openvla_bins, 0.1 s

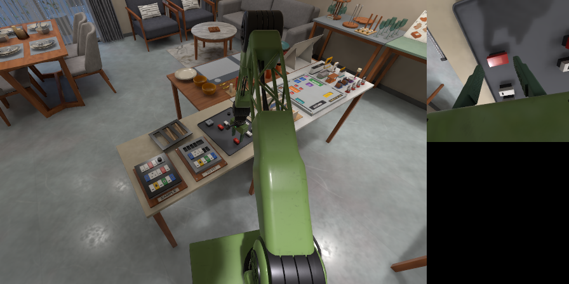R 154 -26 1257, 0 66 75, -62 -59 52, 60. Head -11 49. Camera 987, 0 -66 -75

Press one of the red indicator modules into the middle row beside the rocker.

129 128 128 128 128 128 146 128 128
